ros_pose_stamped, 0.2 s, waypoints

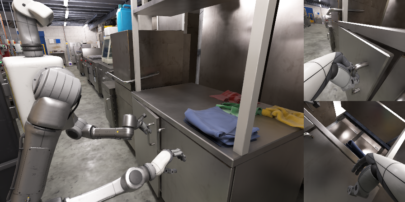R 440 -387 763, 76 -18 -62, 64 4 77, 43, tips 14 21 134, 25 80 136, 6 80 136, -11 81 131. L 610 2 707, 58 -28 -76, -44 -90 0, 0, tips 17 -42 133, 23 -52 134, 6 -62 134, -11 -59 131. Base. Camera -54 -795 1280, 62 71 -32, 75 -66 -2
right_pose: {position: {x: 0.4399, y: -0.3869, z: 0.7625}, orientation: {x: 0.652, y: 0.623, z: 0.237, w: 0.363}}
right_gripper: {position: 0.0429}
right_thumb: {thumb_x: 0.0138, thumb_y: 0.0211, thumb_z: 0.1339}
right_index: {index_x: 0.0245, index_y: 0.0804, index_z: 0.1355}
right_middle: {middle_x: 0.0064, middle_y: 0.0801, middle_z: 0.1355}
right_ring: {ring_x: -0.0113, ring_y: 0.0812, ring_z: 0.1314}
left_pose: {position: {x: 0.6100, y: 0.0021, z: 0.7067}, orientation: {x: 0.915, y: -0.212, z: 0.335, w: 0.078}}
left_gripper: {position: 0.0000}
left_thumb: {thumb_x: 0.0173, thumb_y: -0.0423, thumb_z: 0.1328}
left_index: {index_x: 0.0231, index_y: -0.0516, index_z: 0.1338}
left_middle: {middle_x: 0.0062, middle_y: -0.0618, middle_z: 0.1344}
left_ring: {ring_x: -0.0110, ring_y: -0.0591, ring_z: 0.1312}
base: {forward: 0.0000, left: 0.0000, turn_left: 0.000}

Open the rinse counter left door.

right_pose: {position: {x: 0.4400, y: -0.3874, z: 0.7623}, orientation: {x: 0.651, y: 0.624, z: 0.236, w: 0.362}}
right_gripper: {position: 0.0432}
right_thumb: {thumb_x: 0.0142, thumb_y: 0.0208, thumb_z: 0.1340}
right_index: {index_x: 0.0243, index_y: 0.0802, index_z: 0.1354}
right_middle: {middle_x: 0.0063, middle_y: 0.0800, middle_z: 0.1356}
left_pose: {position: {x: 0.5679, y: 0.0220, z: 0.7070}, orientation: {x: 0.917, y: -0.205, z: 0.334, w: 0.073}}
left_thumb: {thumb_x: 0.0203, thumb_y: -0.0735, thumb_z: 0.1178}
left_index: {index_x: 0.0207, index_y: -0.0355, index_z: 0.1260}
left_middle: {middle_x: 0.0062, middle_y: -0.0518, middle_z: 0.1304}
left_ring: {ring_x: -0.0114, ring_y: -0.0550, ring_z: 0.1291}
base: {forward: -0.0011, left: -0.0003, turn_left: 0.001}
